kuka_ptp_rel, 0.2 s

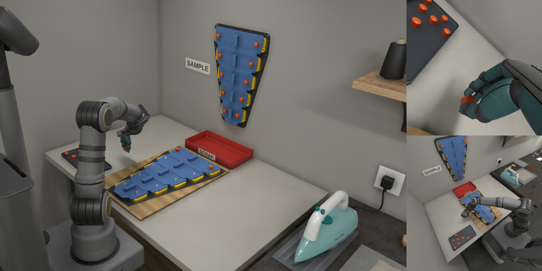R joints -44 16 -16 102 46 45 -75, 409 306 66, -1 0 -100, 24 97 0, 10, tips 12 28 104, 18 50 106, 3 51 105. Torso joints 483. Base. Camera -379 -830 809, 66 60 -44, 69 -73 4

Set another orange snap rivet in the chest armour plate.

PTP_REL {A1 2.13, A2 3.34, A3 -5.48, A4 -3.69, A5 2.83, A6 2.39, A7 -1.23}
GRIP(0.0)
